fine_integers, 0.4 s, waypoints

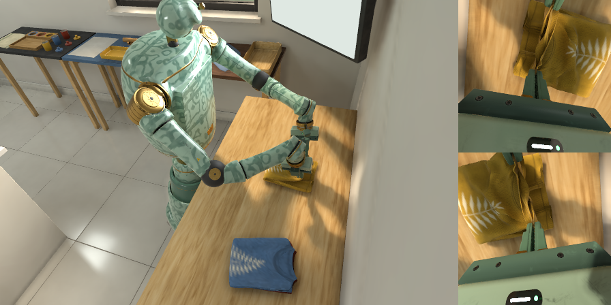R 561 -67 75, 14 28 -95, 99 -4 14, 3. L 558 61 73, 14 -29 -95, -99 -4 -14, 3. Base. Camera 634 -873 1015, -30 64 -71, 94 34 -9
56092,-6720,7530,-21418,-21077,-4562,349,55845,6065,7269,21444,-20939,4690,300,0,0,0

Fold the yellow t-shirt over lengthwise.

57281,-6869,5734,-21248,-21068,-4369,91,56921,6024,5469,21307,-20905,4302,183,23,0,-1
